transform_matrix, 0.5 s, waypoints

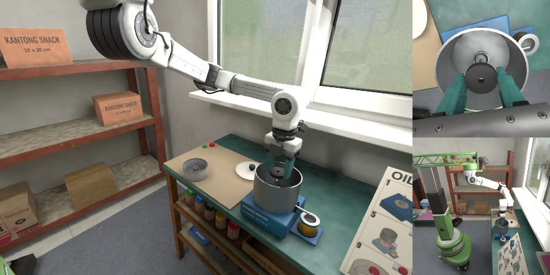R 631 -261 185, 1 0 -100, -9 -100 0, 49. Base. Camera 91 -445 562, 66 61 -43, 67 -74 -2
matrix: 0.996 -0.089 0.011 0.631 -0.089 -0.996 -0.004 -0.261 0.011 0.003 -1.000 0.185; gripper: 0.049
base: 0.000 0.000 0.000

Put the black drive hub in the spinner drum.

matrix: 0.996 -0.089 0.012 0.630 -0.089 -0.996 -0.005 -0.261 0.012 0.003 -1.000 0.159; gripper: 0.043
